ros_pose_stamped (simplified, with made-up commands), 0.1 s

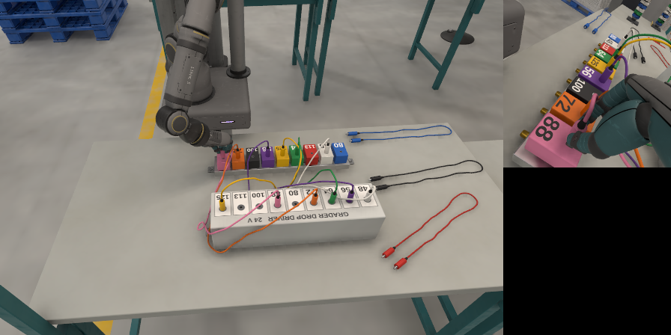R 315 96 87, -31 0 -95, 0 100 1, 2, tips 13 29 105, 13 50 106, 6 37 53. Base. Camera 1026 144 748, -69 4 -72, 6 100 -1
pose: {position: {x: 0.3149, y: 0.0960, z: 0.0872}, orientation: {x: 0.001, y: -0.987, z: -0.003, w: 0.158}}
gripper: {position: 0.0020}
thumb: {thumb_x: 0.0134, thumb_y: 0.0291, thumb_z: 0.1049}
index: {index_x: 0.0131, index_y: 0.0501, index_z: 0.1055}
middle: {middle_x: 0.0058, middle_y: 0.0375, middle_z: 0.0531}
base: {forward: 0.0000, left: 0.0000, turn_left: 0.000}

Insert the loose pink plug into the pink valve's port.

pose: {position: {x: 0.3226, y: 0.0957, z: 0.0869}, orientation: {x: 0.001, y: -0.988, z: -0.002, w: 0.157}}
gripper: {position: 0.0000}
thumb: {thumb_x: 0.0144, thumb_y: 0.0471, thumb_z: 0.0984}
index: {index_x: 0.0161, index_y: 0.0326, index_z: 0.0991}
middle: {middle_x: 0.0058, middle_y: 0.0375, middle_z: 0.0532}
base: {forward: 0.0000, left: -0.0001, turn_left: 0.000}
